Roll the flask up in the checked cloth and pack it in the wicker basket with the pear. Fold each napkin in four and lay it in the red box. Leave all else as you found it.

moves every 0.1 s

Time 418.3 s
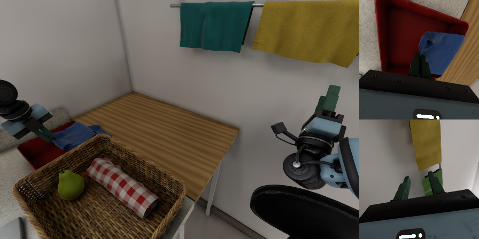C534 R597545343545439565464421450045e615531265 L382601359514597519556477579004e363554272 E510535

hold
hold
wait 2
L499502499
L498504498
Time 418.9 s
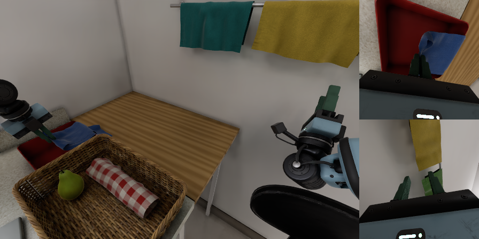C534 R597545343545439565464421450045e615531265 L382601359514597519556477579004e363554272 E510535

L496506495
L495508492499499501500
L493508491
L493506491499500501500
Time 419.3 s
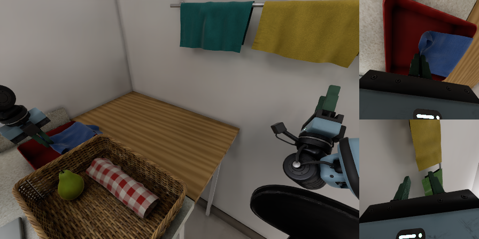C534 R597545343545439565464421450045e615531265 L380604356513597518556478580004e361554270 E510535

L493504491498500501500
L493502490
L492501489498500501500
L491500488
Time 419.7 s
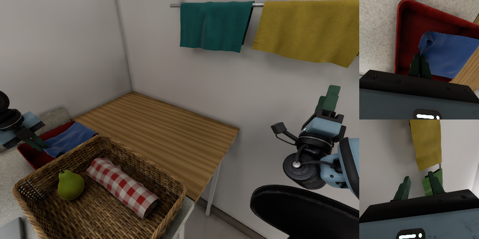C534 R597545343545439565464421450045e615531265 L377605352511598516556480580004e360554266 E510535

L491499489498500501500
L492498490
L494496491498500501500
L495494492498500501500
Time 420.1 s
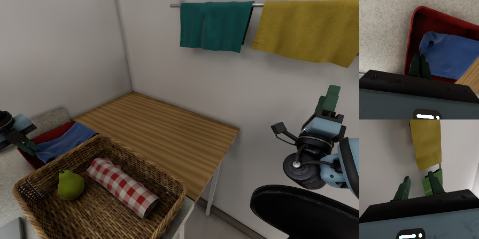C534 R597545343545439565464421450045e615531265 L373605347510599514556483581004e358553263 E510535

L496491494498500502500
L496490495
L497491497499500501500
L499494498
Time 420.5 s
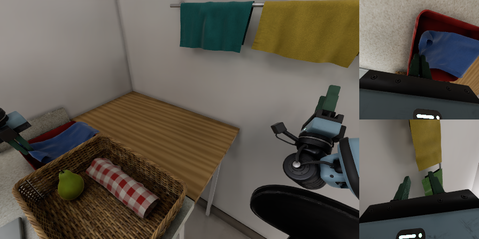C534 R597545343545439565464421450045e615531265 L371601345508599512557486581004e358552262 E510535

L500497499499500500500
hold
hold
hold
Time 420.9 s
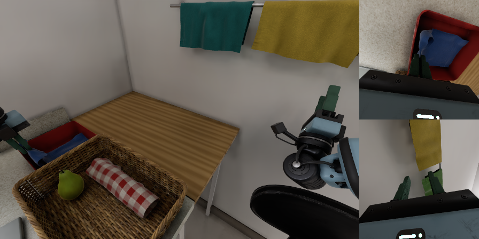C534 R597545343545439565464421450045e615531265 L371600344508599511557487581004e358552262 E510535

hold
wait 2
L500496500
L500492500499500501500
L499487499497500502500
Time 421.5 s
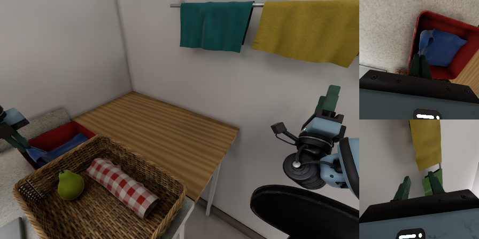C534 R597545343545439565464421450045e615531265 L371598345508599510557487581004e358551263 E510535

L499486499496500503500
L500490500495500504500
L502496502495500504500e506497514
L505502507494500504500
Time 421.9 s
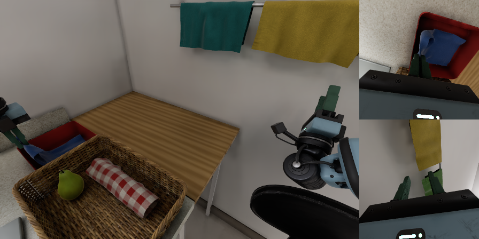C534 R597545343545439565464421450045e615531265 L372594345502600503558497582004e360551267 E510535

L508505511494500504500
L510508513494500504500
L511508514495500504500
L510508513496500503500
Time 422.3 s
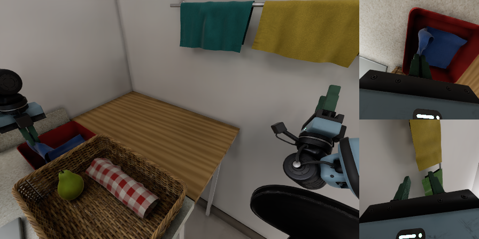C534 R597545343545439565464421450045e615531265 L376597351496600494558507582004e366552277 E510535

L508508512497500503500
L508509511498500502500
L508509511498500502500
L508509512498500501500
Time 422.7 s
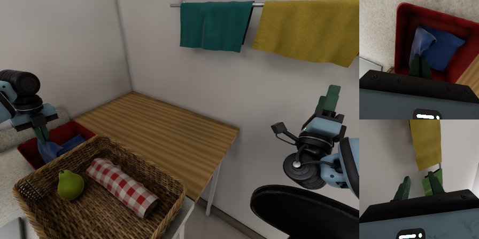C534 R597545343545439565464421450045e615531265 L380601356493599490557512581004e372553284 E510535

L508510512498500501500
L508510511
L507509509499500501500
L505507507
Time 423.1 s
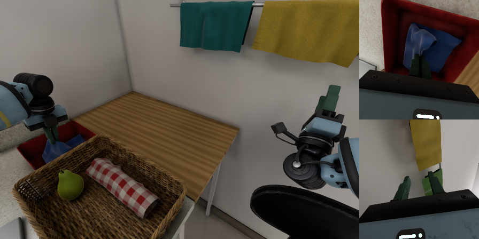C534 R597545343545439565464421450045e615531265 L383605360492599488557514581004e377555290 E510535

L503505504
L501502502
hold
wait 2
L502501502
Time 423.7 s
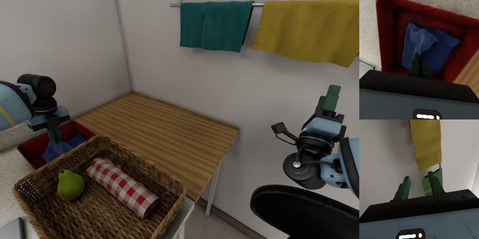C534 R597545343545439565464421450045e615531265 L384606361492599488557514581004e379555291 E510535

L503502504
L506504507
L507506509
L508508510501500500500
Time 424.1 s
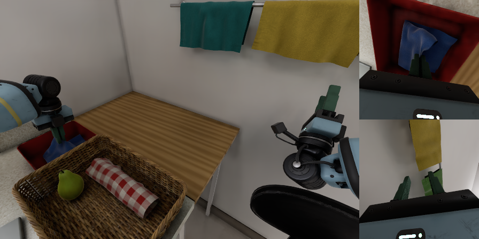C534 R597545343545439565464421450045e615531265 L386607364492599488557514581004e382556294 E510535

L508509510
L508510510501500499500
L506510509
L506511508501500499500
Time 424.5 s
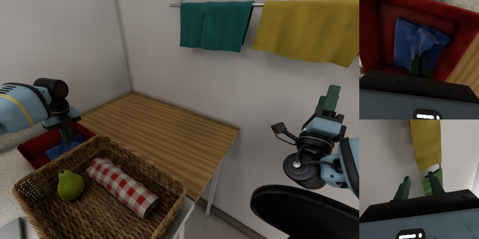C534 R597545343545439565464421450045e615531265 L389611368493599489557513581004e386557297 E510535

L506512508
L505512507502500499500
L504512505502500499500
L503510503e502501500
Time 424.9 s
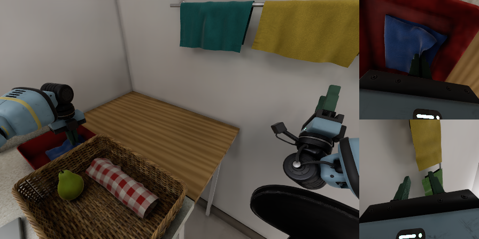C534 R597545343545439565464421450045e615531265 L391617371494599492557510581004e389560298 E510535

L502506502501500500500
L501502502
hold
hold
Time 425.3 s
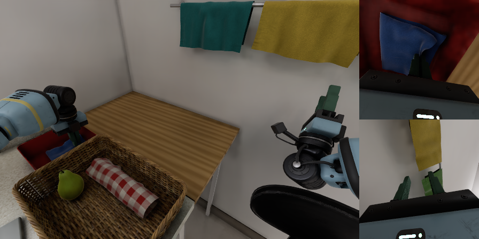C534 R597545343545439565464421450045e615531265 L392619372495600493557509581004e390560299 E510535

hold
hold
L500500500500500500510
L500501501500500499516
L500501501501500499500
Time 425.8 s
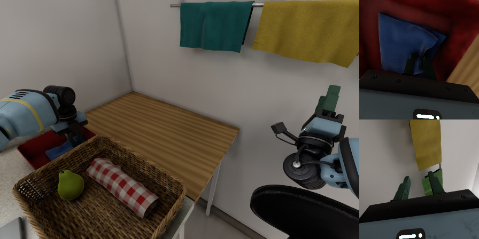C534 R597545343545439565464421450045e615531265 L392619372495600493557509581020e390560299 E510535

L501502501502500499500
L501502502502500499500
L502502502502500499500
L503502503502500499500
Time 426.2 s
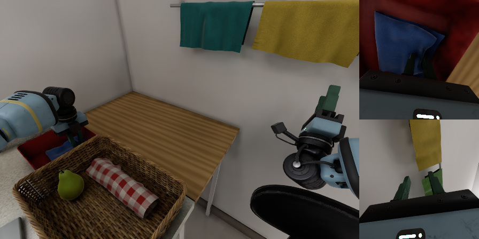C534 R597545343545439565464421450045e615531265 L393620373497600496557505582020e389560298 E510535

L503501504502500498500
L504500505
L503499505501500499500
L502496504502500499500
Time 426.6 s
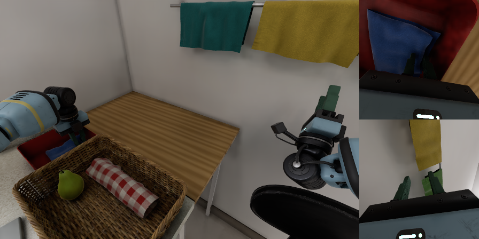C534 R597545343545439565464421450045e615531265 L394620375499600498558502582020e390561299 E510535

L501491502502500499500
L500486501
L500481500
L500474500
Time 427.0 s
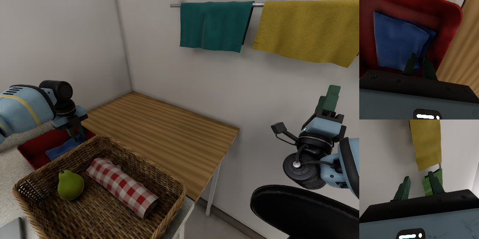C534 R597545343545439565464421450045e615531265 L394613375500600499558501582020e389558298 E510535

L500468499
L500463498
L500465497
L500478498
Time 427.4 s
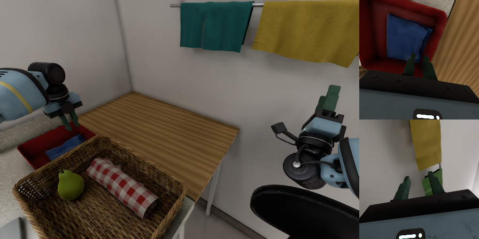C534 R597545343545439565464421450045e615531265 L394598374500600500558500582020e388553298 E510535

L500493499
hold
hold
L501494497501501500500
L503487494502503501503e490493493
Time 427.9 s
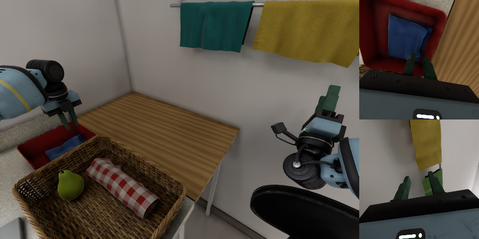C534 R597545343545439565464421450045e615531265 L395596374500600500558500581020e387552297 E510535

L504476488502507502500
L505467483503509503505
L506461481504510504500
L507461481504511504503
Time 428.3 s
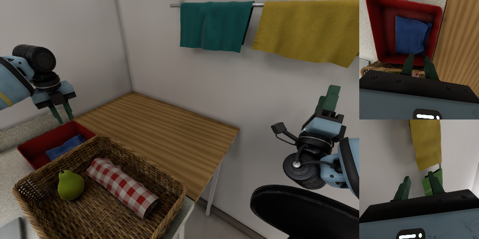C534 R597545343545439565464421450045e615531265 L397583367495600505568499574025e380547292 E510535

L508464483503512504500
L508469485503511504500
L508476488504511504500
L508483491504511504500
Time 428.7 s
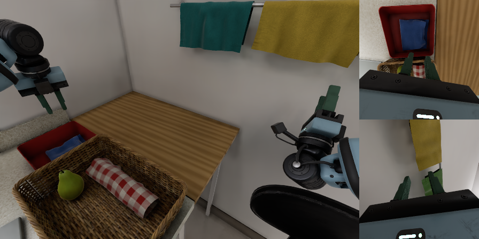C534 R597545343545439565464421450045e615531265 L400569361491599513580500560028e376544288 E510535

L509489493503511504500e496494495
L509491495504512505503
L509492496504512505500
L509493496504512505500
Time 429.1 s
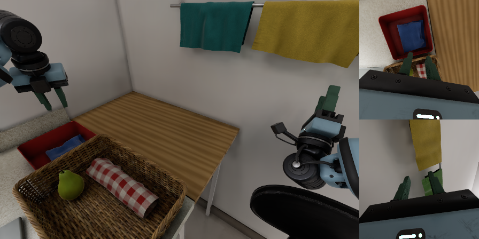C534 R597545343545439565464421450045e615531265 L404565358487597520588502547031e374542286 E510535

L509493496505513505500
L509493496505514506500
L508493497505514506500
L509493498505514506500
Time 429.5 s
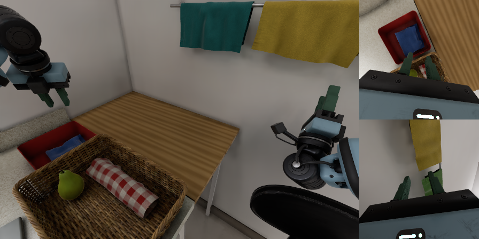C534 R597545343545439565464421450045e615531265 L408561356484594531596508526031e372542284 E510535

L509493498505514506503
L509493498505514506500
L509494498505514506500
L509494499505515507500
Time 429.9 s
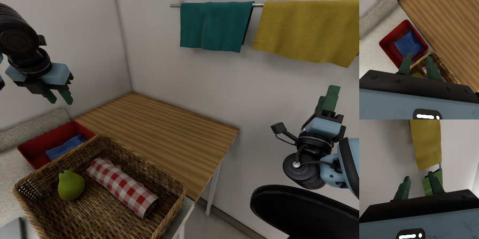C534 R597545343545439565464421450045e615531265 L411559355483590541599515508034e371542283 E510535

L509494500506515507500
L509494500506515506500
L509494499505515507500
L509494499505515507500
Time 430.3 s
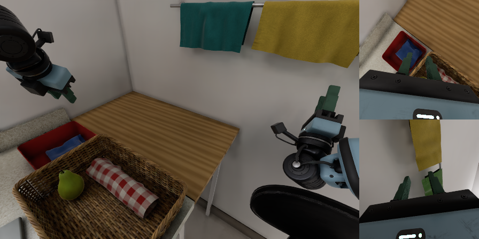C534 R597545343545439565464421450045e615531265 L416556355485583554595527485034e370542281 E510535

L510495500506515507500e495497493
L510495501506515507503
L510494501506516507500
L510496501506516507500
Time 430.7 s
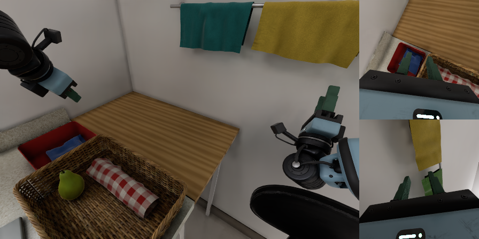C534 R597545344545439565464421450045e615531265 L420554355490577563587537468037e368542279 E510535

L510495500506515507500
L510495500505515507500
L510495501505515507500
L510496501506514506500
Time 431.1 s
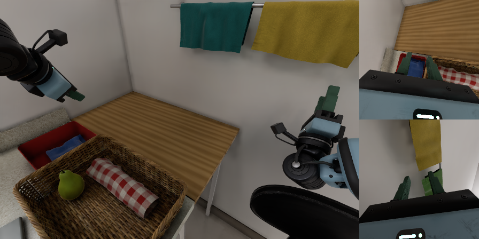C534 R597545344545439565464421450045e615531265 L425552356499570571571551451037e366542277 E510535

L510496501506514506500
L510496501505514507500
L510496501505514507500
L511497501505514507503
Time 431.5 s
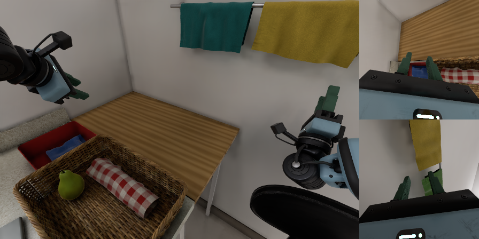C534 R597545344545439565464421450045e615531265 L429550356508564576554562442037e365543275 E510535

L511497501505513507500
L511496501505513507500
L511497501505513506500
L511498501505512506500
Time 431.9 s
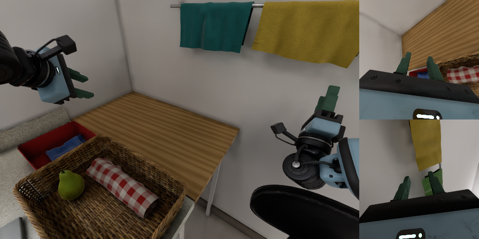C534 R597545344545439565464421450045e615531265 L434548356516560578537570439040e364544274 E510535

L511498501505511506500
L512497501505511506500
L512497501505511507500
L512498501504510506500
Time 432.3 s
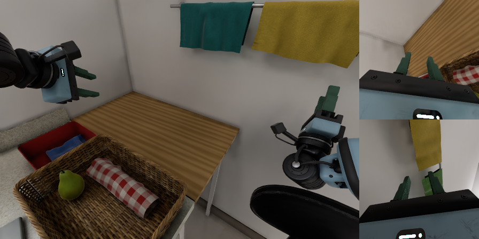C534 R597545344545439565464421450045e615531265 L439547357525555579517578440040e365544275 E510535

L511498501504509506500
L511498501504509506503
L512498501504508506500
L512498502504508505500e503496504
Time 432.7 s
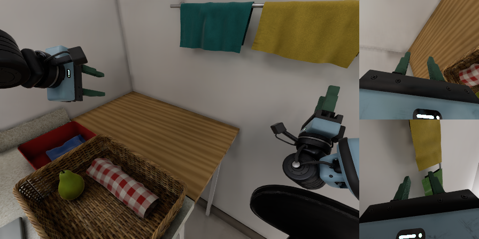C534 R597545344545439565464421450045e615531265 L445546357531553579501583444043e366544276 E510535

L512499502504507505500
L512498501504506505500
L512497501503505505500
L512499501503504505500
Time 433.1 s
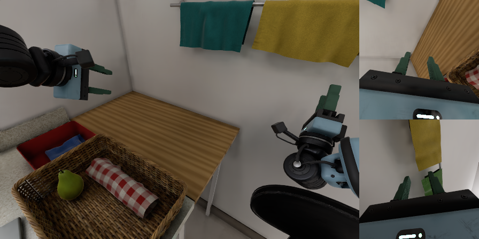C534 R597544343545439565464421450045e615531265 L450545357535551578490585449043e367542278 E510535

L512500502503503505500
L512500502503503504500
L513499501503502504500
L513499501503501503500
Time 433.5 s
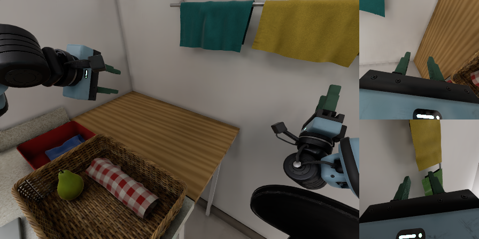C534 R597545343545439565464421450045e615531265 L455545358534550579482587453043e371542282 E510535

L514498503503500502500
L515499504504500502500
L516498505506500501500
L517498506508500500500
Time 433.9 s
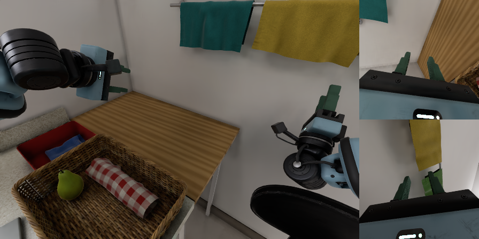C534 R597545343545439565464421450045e615531265 L462544360533546583479589459043e375541287 E510535

L519497508509500499500
L520497510510500498500
L520497511511500497500
L521497512512500496500
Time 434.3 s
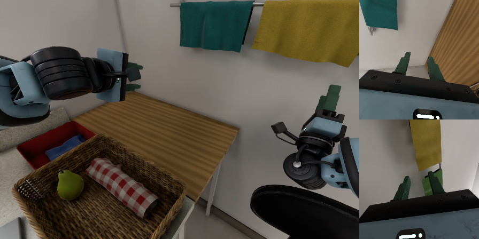C534 R597545343545439565464421450045e615531265 L471543364534532588482595473043e380544292 E510535

L523496512513500495500
L523496513514500494500e517512513
L524496513515501493500e519514513
L524495514516500493500
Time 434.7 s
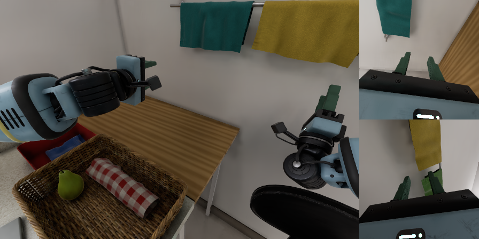C534 R597545343545439565464421450045e615531265 L481541369537510593491599493043e388550298 E510535

L525496515516500493500
L525493515517500493500
L525494514517500492500
L525494514517500491500
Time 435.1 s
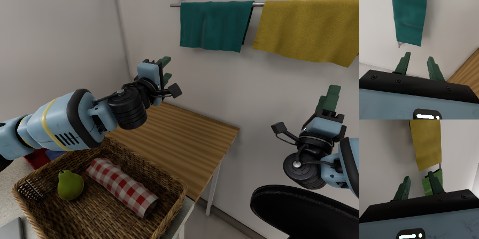C534 R597545343545439565464421450045e615531265 L492539376536483592502598518043e399560304 E510535

L525495514517500492500
L526495514518500492500e535522508
L525495513517500492500
L523496511515500492500
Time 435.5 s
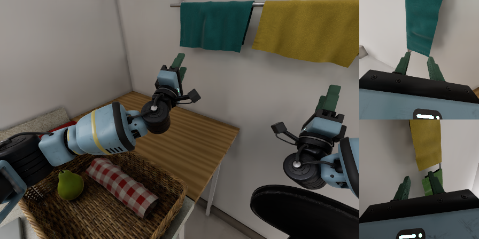C534 R597545343545439565464421450045e615531265 L504537382532456584514590542043e415570308 E510535

L516497508511500494500
L510498505507500497500
L504498502504500498500
hold
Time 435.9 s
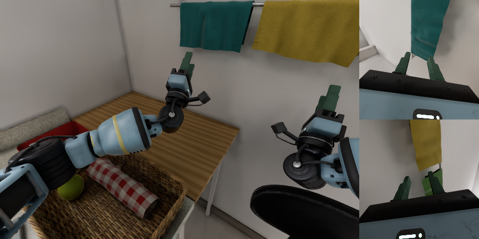C534 R597545343545439565464421450045e615531265 L509536385529444578520583552043e424573308 E510535

L500500500
hold
hold
R498500502 B500500498
R495500504500499500500 B500500496
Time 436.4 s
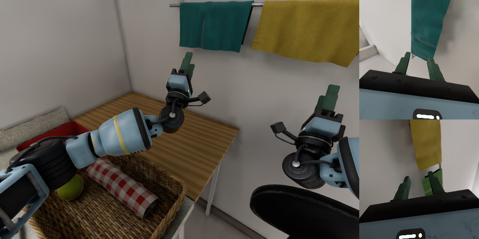C534 R597545344545439565465421450045e615531265 L509536385529444577520583552043e424573308 E510535

R493500505 B500500493
R491500507500498500500 B500500490
R488500509500497500500 B500500487
R485500510500497500500 B500500485
